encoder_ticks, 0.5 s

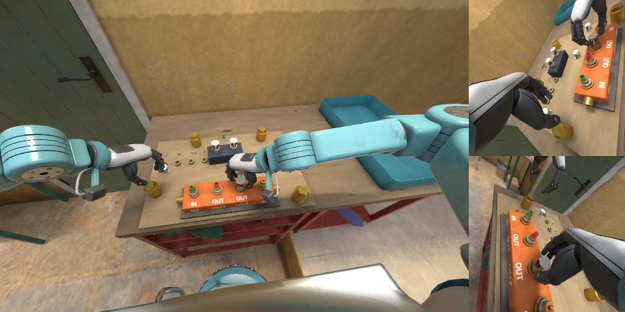R joints 89 43 -97 132 46 -59 54, 398 -62 110, -1 1 -100, 69 72 0, 37, tips 15 20 125, 24 73 125, 6 73 126. L joints 91 69 -89 135 62 -56 37, 427 194 154, 0 0 -100, -81 59 0, 37, tips 15 -20 125, 24 -73 126, 6 -73 126. Torso joints 266. Base. Head -8 51. Camera 160 -10 535, 62 -8 -78, -13 -99 0
3062,2540,939,3555,2569,1376,2663,37,15,20,125,24,73,125,6,73,126,3087,2829,1030,3578,2753,1413,2467,37,15,-20,125,24,-73,126,6,-73,126,266,0,0,2048,1962,2630

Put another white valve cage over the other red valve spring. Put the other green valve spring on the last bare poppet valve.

3128,2500,970,3457,2678,1369,2633,37,15,20,125,24,73,125,6,73,126,3098,2807,1027,3475,2892,1470,2240,37,15,-20,124,24,-73,126,6,-73,126,268,0,0,2048,1963,2629
